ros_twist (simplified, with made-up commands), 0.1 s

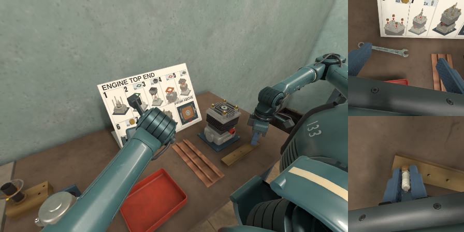R 306 -155 37, 0 0 -100, -50 87 0, 15. L 433 267 183, 69 -13 -71, -18 -98 1, 110. Base. Camera 70 389 525, 69 -43 -58, -54 -84 -2

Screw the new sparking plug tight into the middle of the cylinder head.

right_twist: {linear: {x: 0.001, y: 0.000, z: 0.019}, angular: {x: 0.00, y: 0.00, z: 0.00}}
right_gripper: {position: 0.010}
left_twist: {linear: {x: 0.000, y: 0.000, z: 0.000}, angular: {x: 0.00, y: 0.00, z: 0.00}}
left_gripper: {position: 0.110}
cmd_vel: {linear: {x: 0.000, y: 0.000}, angular: {z: 0.00}}
